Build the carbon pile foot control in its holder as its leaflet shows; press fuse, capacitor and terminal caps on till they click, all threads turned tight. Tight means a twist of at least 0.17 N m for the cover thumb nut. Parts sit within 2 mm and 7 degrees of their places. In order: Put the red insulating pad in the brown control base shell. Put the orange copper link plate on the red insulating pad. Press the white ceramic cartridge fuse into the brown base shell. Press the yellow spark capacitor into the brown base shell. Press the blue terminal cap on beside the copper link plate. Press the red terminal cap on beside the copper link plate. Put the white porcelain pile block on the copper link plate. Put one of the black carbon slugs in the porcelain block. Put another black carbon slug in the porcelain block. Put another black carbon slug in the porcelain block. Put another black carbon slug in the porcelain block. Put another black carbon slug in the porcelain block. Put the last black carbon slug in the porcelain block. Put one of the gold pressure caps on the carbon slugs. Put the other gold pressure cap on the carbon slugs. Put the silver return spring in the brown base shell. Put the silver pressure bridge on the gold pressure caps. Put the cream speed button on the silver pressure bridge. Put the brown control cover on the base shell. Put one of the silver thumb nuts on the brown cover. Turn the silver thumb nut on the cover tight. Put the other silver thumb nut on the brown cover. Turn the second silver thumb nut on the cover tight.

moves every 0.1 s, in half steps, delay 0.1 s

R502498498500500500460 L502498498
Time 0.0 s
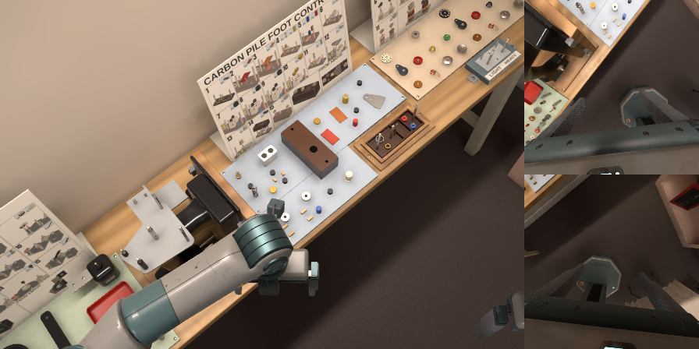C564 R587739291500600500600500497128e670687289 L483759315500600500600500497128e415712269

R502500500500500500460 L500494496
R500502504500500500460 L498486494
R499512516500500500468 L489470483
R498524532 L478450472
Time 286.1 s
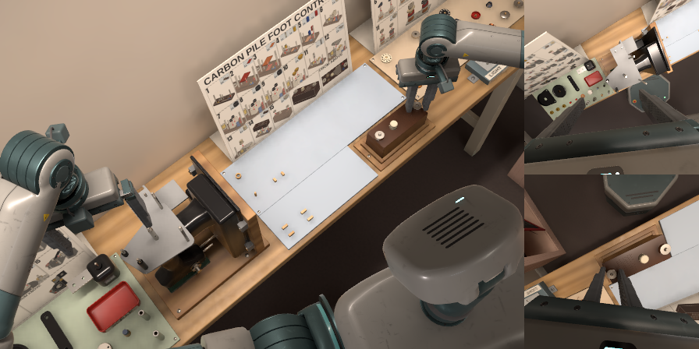C564 R569796438500600500404500473030e650734413 L415715328500600500594500534128e389687257

R502498498500362500500
R500498500500362500500
R500498500500362500500
R500498500500360500500
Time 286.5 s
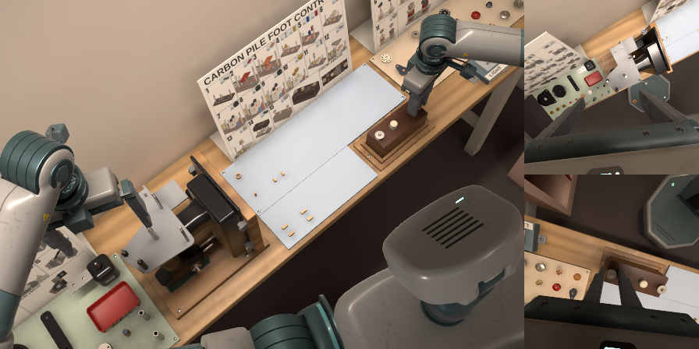C564 R569796438500600500442500419030e650733414 L415715328500600500594500534128e389687257

R502498498500360502500e502490500
R502500498500362502500
R502498498500362500500
R502500498500362500500
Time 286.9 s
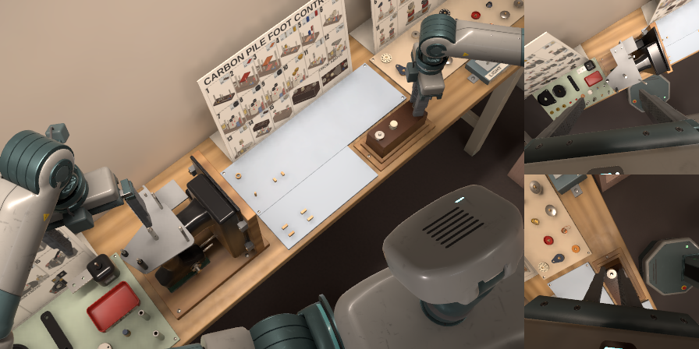C564 R569796438500600500525500403030e650732414 L415715328500600500594500534128e389687257

R502498500500362500500
R502500500500362500500
R502498500500362500500
R502498498500362500500e500488502
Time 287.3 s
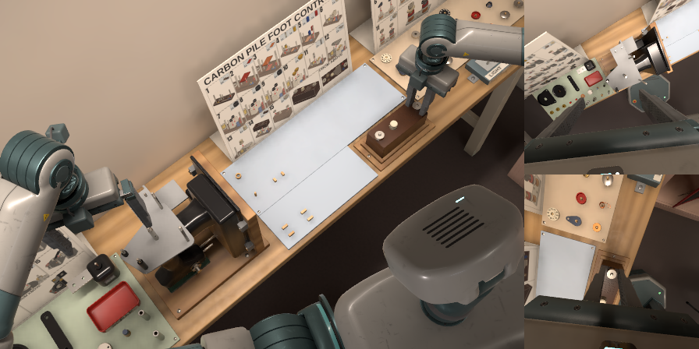C564 R569796438500600500586500448030e650731414 L415715328500600500594500534128e389687257

R502498498500362500500
R502498498500362500500
R502498498500360500500
R502498498500360500500
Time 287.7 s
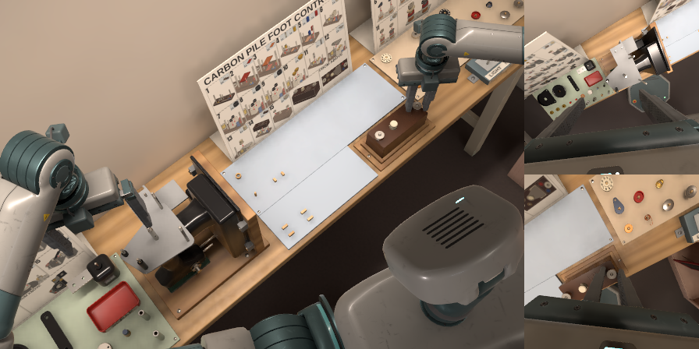C564 R569796438500600500599500513030e650730414 L415715328500600500594500534128e389687257

R502498500500364500500
R502498500500384500500
R502498500500408500500
R500498498500442500500
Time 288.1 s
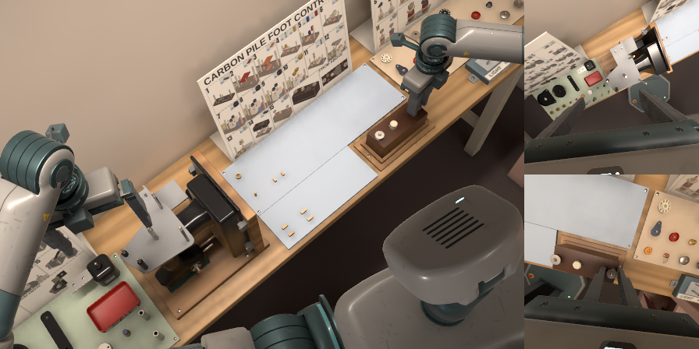C564 R569796438500600500558500581030e650730414 L415715328500600500594500534128e389687257

hold
hold
hold
hold
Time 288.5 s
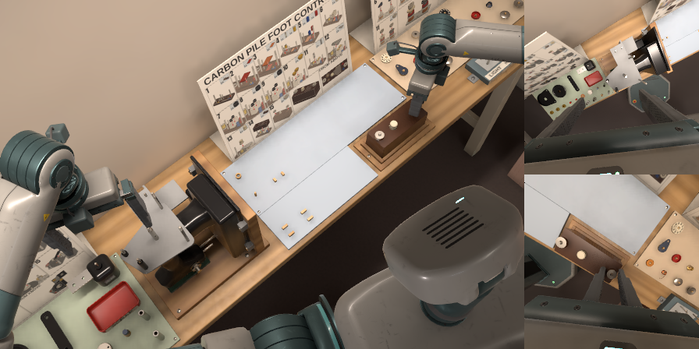C564 R568796438500600500542500591030e650730414 L415715328500600500594500534128e389687257

hold
R502498500500522500470
R502498500500550500500e496496502
R502500500500586500500
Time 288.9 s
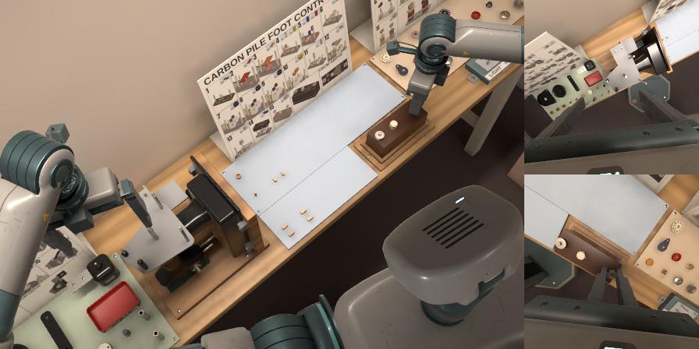C564 R568796438500600500547500588020e650730414 L415715328500600500594500534128e389687257

R502500498500616500500
R502500498502634500500
R502500498500644500500
R502500498500646500500
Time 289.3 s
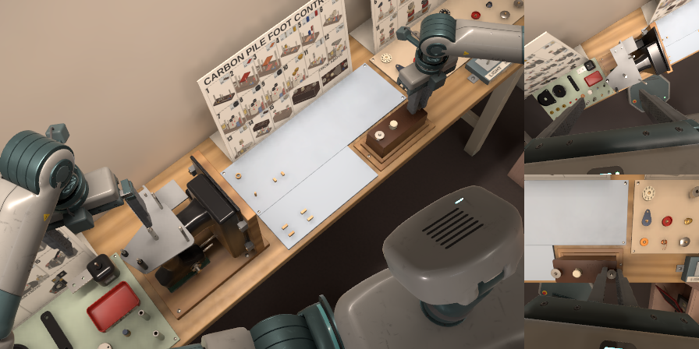C564 R569796438500600500590500543020e650730414 L415715328500600500594500534128e389687257

R502500498500648500500e498502500
R502500498500648500500
R502500498500648500500
R502500498500648500500
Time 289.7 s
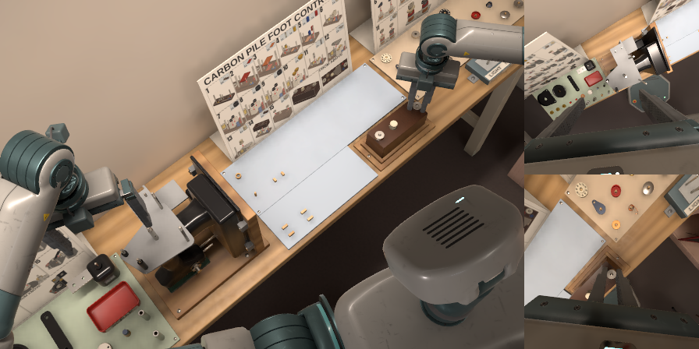C564 R569796438500600500593500463020e650731414 L415715328500600500594500534128e389687257

R502500498500648500500
R502500498500648500500
R502500498500648500500e492506503
R502500498500648500500
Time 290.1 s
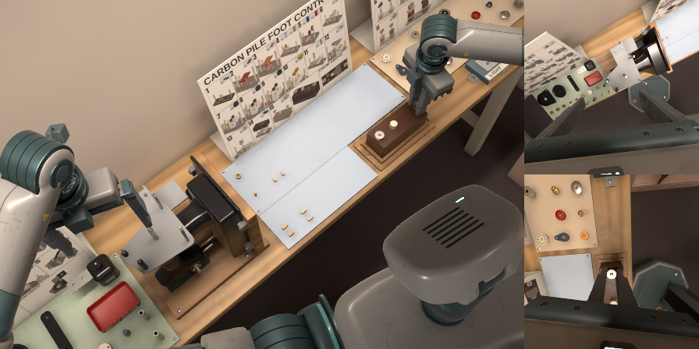C564 R569796438500600500526500403020e650732414 L415715328500600500594500534128e389687257

R500500498500648500500
R500500498500648500500
R500500500498648500500
R502500500498650500500e494502502
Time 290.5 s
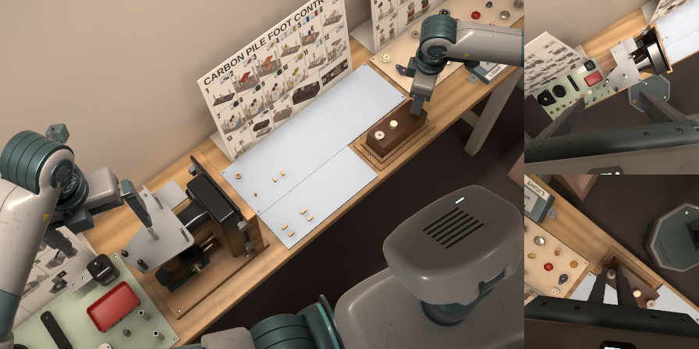C564 R569796438500600500456500410020e650733413 L415715328500600500594500534128e389687257

R502500500500650500500
R502500500500650500500
R502500500500650500500
R502500500500650500500
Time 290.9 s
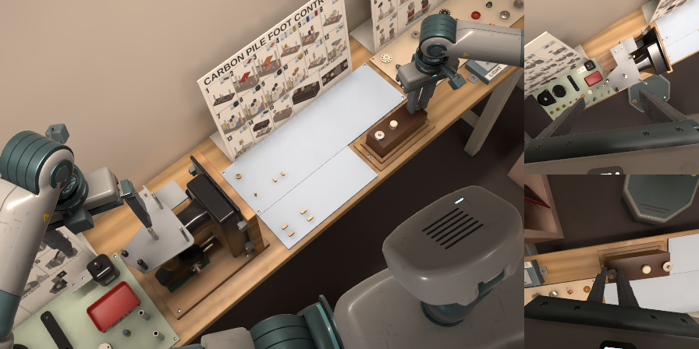C564 R569796438500600500402500481023e650734413 L415715328500600500594500534128e389687257

R502500500500650498500
R502500498500650498500
R502498498500650498500
R502498498500652500500e496506500
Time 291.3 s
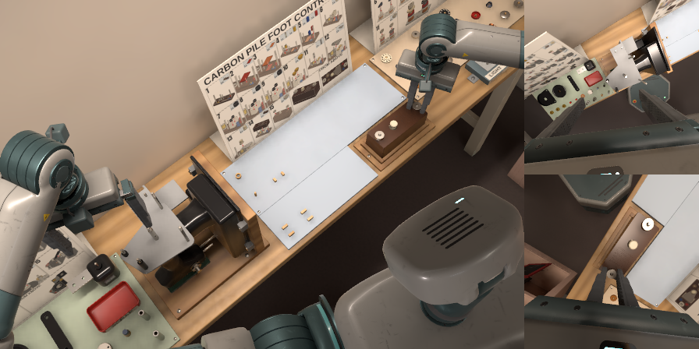C564 R569796438500600500420500560023e650736413 L415715328500600500594500534128e389687257

R502498498500646500500
R500498498500626500500
R500500498500600500500
R500500498500564500500
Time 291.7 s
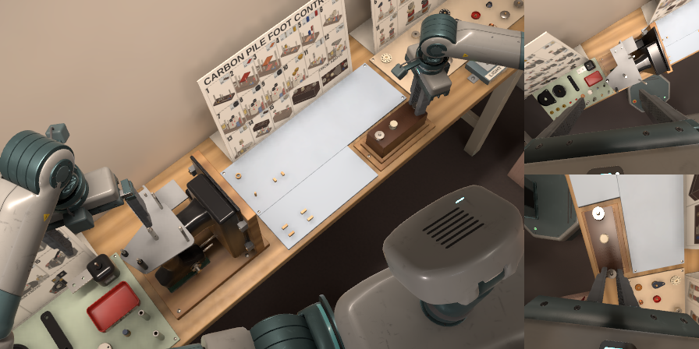C564 R569796438500600500474500597022e650737413 L415715328500600500594500534128e389687257

R502500500500534500500
hold
hold
hold
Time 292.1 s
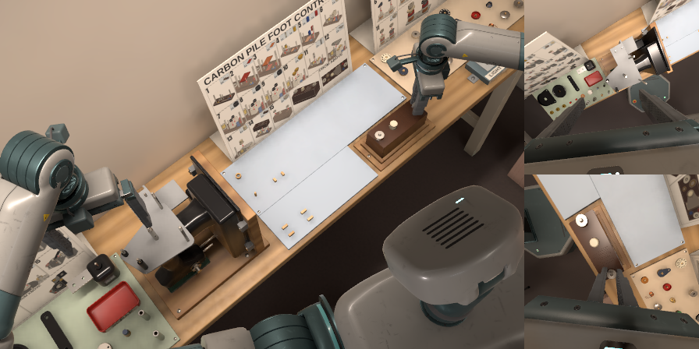C564 R569796438500600499495501600021e650738413 L415715328500600500594500534128e389687257

hold
R502498500500500500515
hold
hold
hold
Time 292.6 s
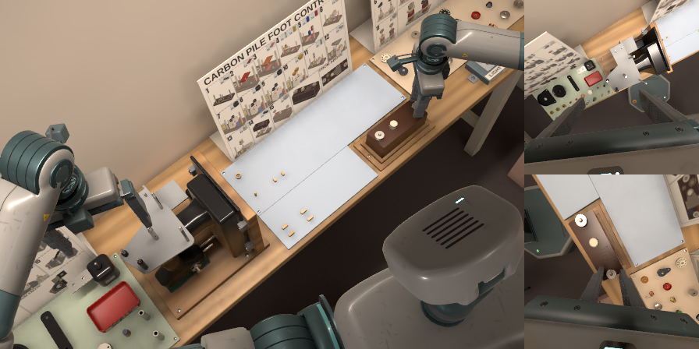C564 R569797438500600499495501600036e650738413 L415715328500600500594500534128e389687257

hold
R502488498
R502474498
R502448498
R502422498
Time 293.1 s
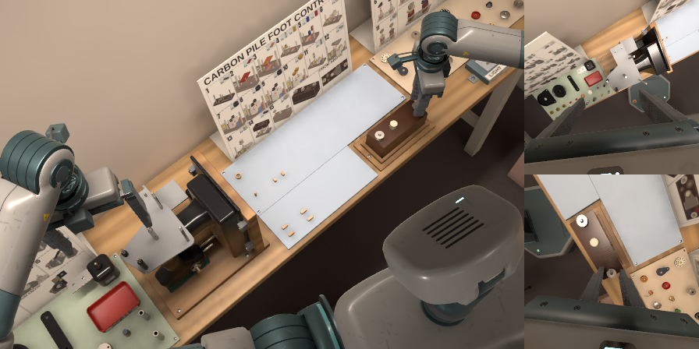C564 R569793438500600499495501600036e650736413 L415715328500600500594500534128e389687257

R500404498
R500400498e491446511
R502418498e493450509
R502440500e492458507
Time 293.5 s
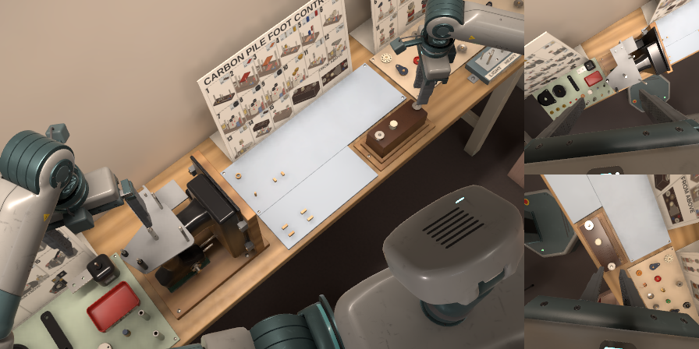C564 R568780438500600500495500600036e649731415 L415715328500600500594500534128e389687257

R502466498e494472504
R502482498
hold
hold
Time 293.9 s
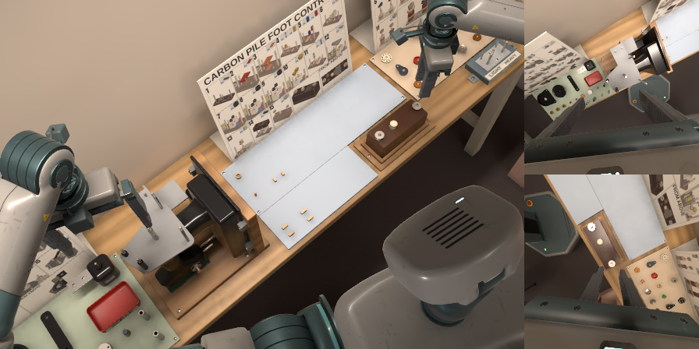C564 R568774438500600499495501600036e648725415 L415715328500600500594500534128e389687257

hold
hold
hold
hold
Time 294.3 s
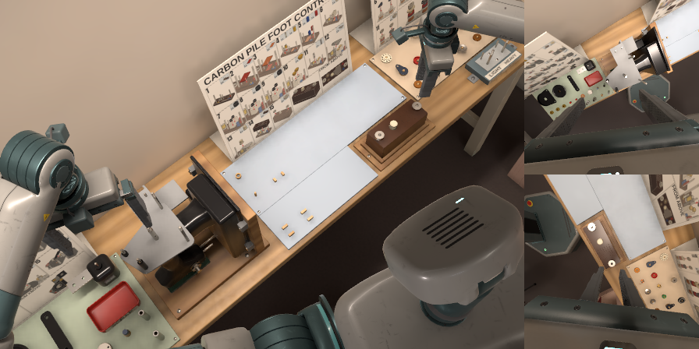C564 R569774438500600499495501600036e648725415 L415715328500600500594500534128e389687257

hold
hold
hold
hold
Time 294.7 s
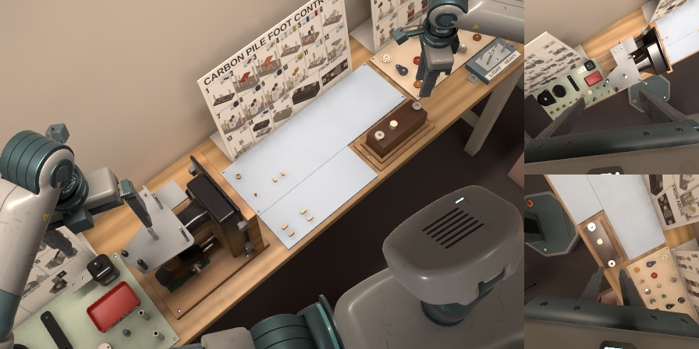C564 R569774438500600499495501600036e648725415 L415715328500600500594500534128e389687257

done
